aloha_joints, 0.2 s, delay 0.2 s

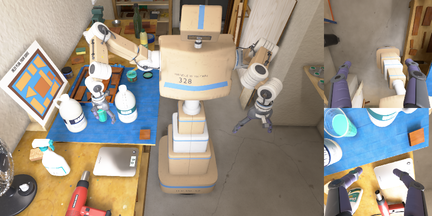R joints -13 136 3 109 -60 36 57, 314 -489 184, 0 -1 -100, 37 93 -1, 74, tips 0 -46 146, 0 45 147. L joints 135 -5 -146 52 -78 70 -140, 471 198 284, 0 0 -100, 0 -100 0, 126, tips 0 75 146, 0 -74 147. Torso joints 534. Base. Camera 1073 -162 1056, -69 -3 -72, -1 100 -3
[2.363, -0.087, -2.556, 0.915, -1.368, 1.213, -2.439, 1.00, 0.000, 0.075, 0.146, 0.000, -0.074, 0.147, -0.224, 2.366, 0.051, 1.897, -1.041, 0.625, 1.001, 0.58, 0.000, -0.046, 0.146, 0.000, 0.045, 0.147, 0.534, 0.000, 0.000, 0.000]

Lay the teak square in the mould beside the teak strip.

[2.364, -0.088, -2.558, 0.915, -1.368, 1.216, -2.440, 1.00, 0.000, 0.075, 0.146, 0.000, -0.074, 0.147, -0.346, 2.356, 0.260, 1.960, -1.063, 0.573, 0.745, 0.59, 0.000, -0.046, 0.146, 0.000, 0.045, 0.147, 0.534, 0.000, 0.000, 0.000]
